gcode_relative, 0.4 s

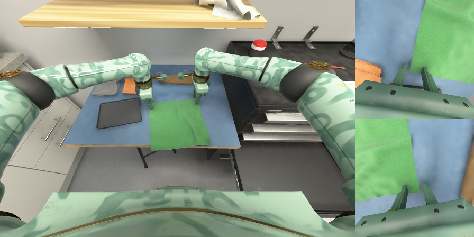R 570 -94 834, -3 3 -100, 99 16 -2, 37. L 539 133 834, -2 -3 -100, -99 -15 3, 37. Base. Head 0 58. Camera 159 0 1301, 53 0 -85, 0 -100 0

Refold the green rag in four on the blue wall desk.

T1 G91 G1 X0.0 Y0.0 Z-3.1
T2 G91 G1 X-0.3 Y0.2 Z-2.6
